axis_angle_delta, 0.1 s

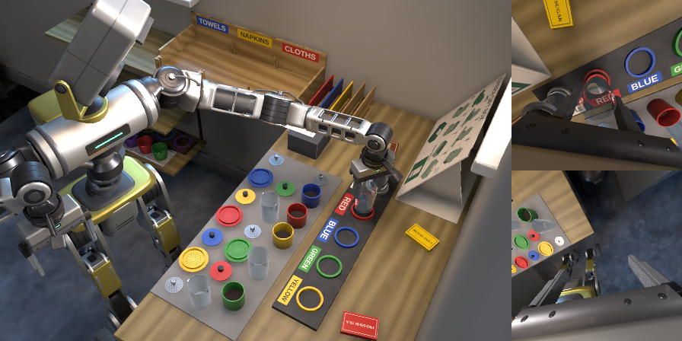R 287 -227 348, 0 0 -100, 0 -100 0, 110. L 512 534 108, 0 0 -100, -41 -91 0, 59. Base. Camera 994 -350 1209, -50 47 -73, 69 72 -2

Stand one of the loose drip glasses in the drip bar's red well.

right position: 0.0 0.0 0.0
left position: -0.1 0.1 -0.9; rotation: 0.24 -0.97 0.08 0.1; gripper: 5.3
base: 0.0 0.0 0.0
